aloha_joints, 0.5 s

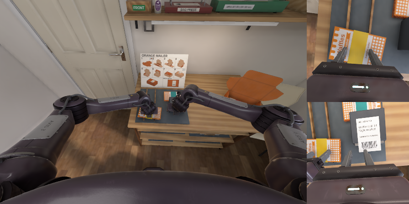R joints 64 40 -82 101 -68 -43 142, 531 -142 110, 43 -2 -90, -6 -100 0, 35. L joints 68 18 -97 81 -56 -40 142, 552 25 47, 44 -1 -90, -1 -100 0, 68. Torso joints 802. Base. Head 0 52. Camera 132 -1 707, 62 0 -79, 0 -100 0
[1.190, 0.314, -1.697, 1.405, -0.970, -0.704, 2.475, 0.62, 1.115, 0.706, -1.426, 1.759, -1.183, -0.745, 2.481, 0.32, 0.802, 0.000, 0.000, 0.000, -0.001, 0.900]

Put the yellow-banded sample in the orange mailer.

[1.250, 0.465, -1.662, 1.613, -1.089, -0.692, 2.559, 0.34, 1.116, 0.704, -1.426, 1.760, -1.186, -0.745, 2.483, 0.32, 0.802, 0.000, 0.000, 0.000, -0.001, 0.900]
